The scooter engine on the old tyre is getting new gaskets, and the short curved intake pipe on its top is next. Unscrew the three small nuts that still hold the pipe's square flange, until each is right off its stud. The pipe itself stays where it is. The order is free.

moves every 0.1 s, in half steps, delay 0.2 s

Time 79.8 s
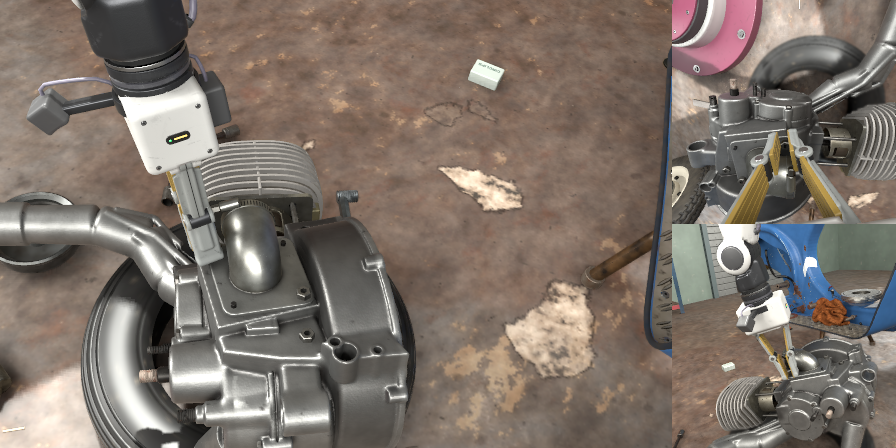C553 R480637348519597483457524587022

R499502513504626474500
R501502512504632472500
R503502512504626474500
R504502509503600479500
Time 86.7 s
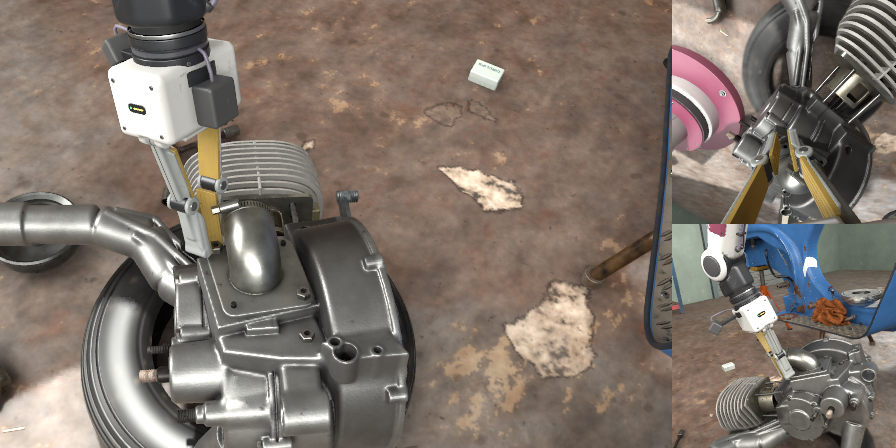C553 R480637351517593468543522587013

R499496488495370532500
R502496489494382528510
R500498492496420519505
R499498496496464509500
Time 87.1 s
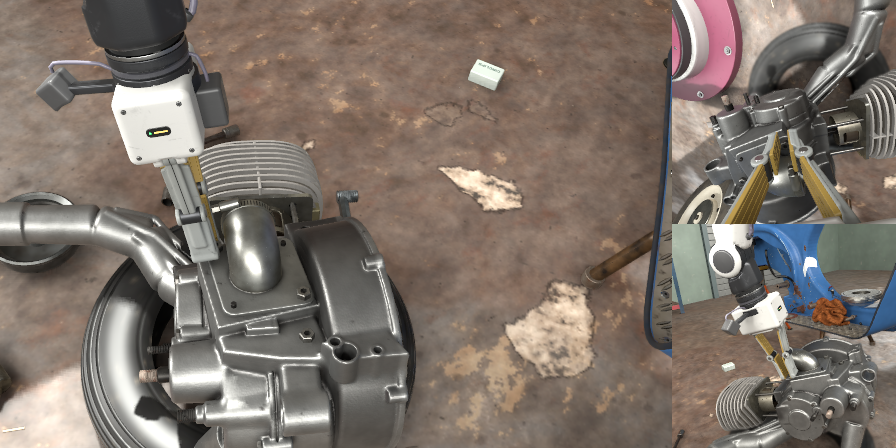C553 R480637349520596480473525593013

R499500502499524496500
R499500506500574484500
R500502510504612474500
R501504512503632469500
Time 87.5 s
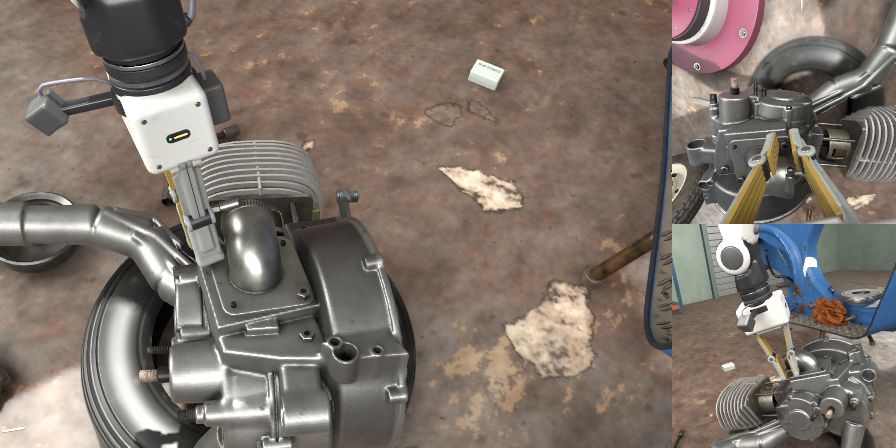C553 R480637349520596480470526592018

R501504512503632469500
R501502512502620473489
R502500508502580481500
R501500504502536491500
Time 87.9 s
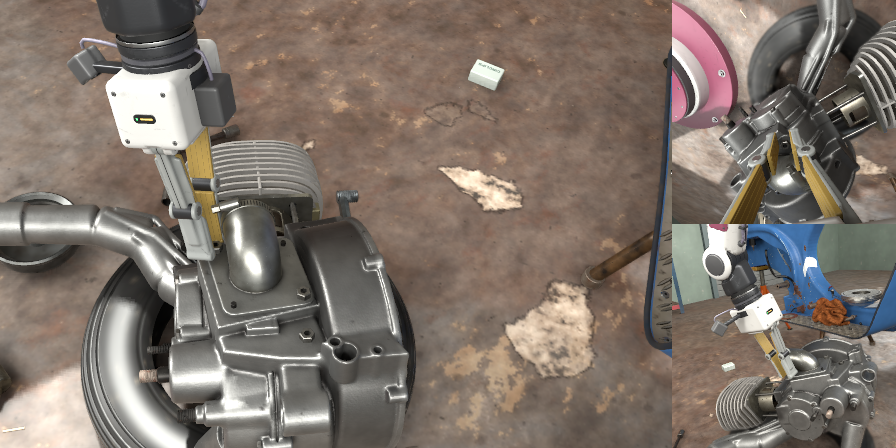C553 R480637350518593469534524591018

R499500496501476504500
R496500493500430516500
R497498488498392525500
R497498488497372531500
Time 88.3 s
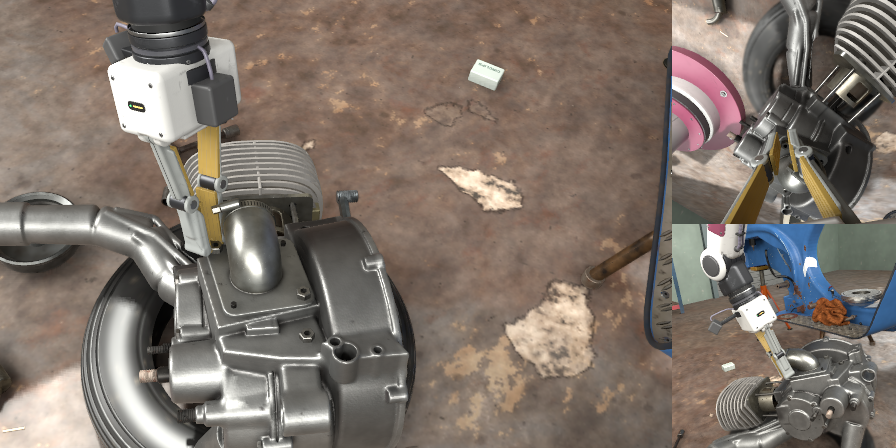C553 R480637351516593466551521584013

R499498488495368532500
R501498487495378530510
R502500491496414519505
R501500496498458511500
